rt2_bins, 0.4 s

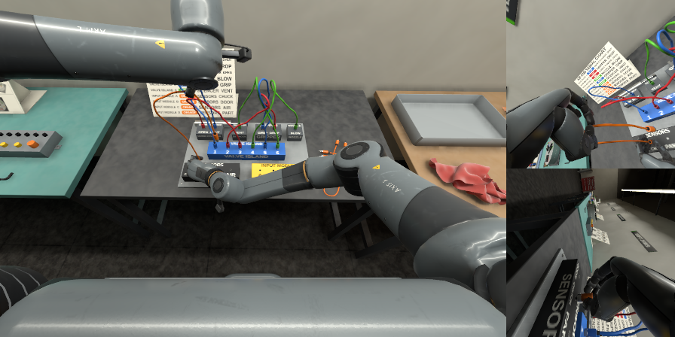R 529 190 87, 74 6 -67, 15 96 25, 8, tips 15 36 122, 25 59 124, 6 62 125, -14 60 122. L 545 160 403, -10 32 -94, -94 -33 -1, 0, tips 18 -38 108, 24 -52 109, 6 -45 63, -14 -43 56. Base. Head 0 57. Camera 120 0 714, 54 0 -84, 0 -100 0

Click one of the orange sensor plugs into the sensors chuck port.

0 130 129 128 116 141 122 196 128 125 129 128 130 128 128 129 128 128 130 127 128 128 128 128 128 128 254 128 128 128 128 128 128 128 128 128 128 128 128 128 128 128 128 128
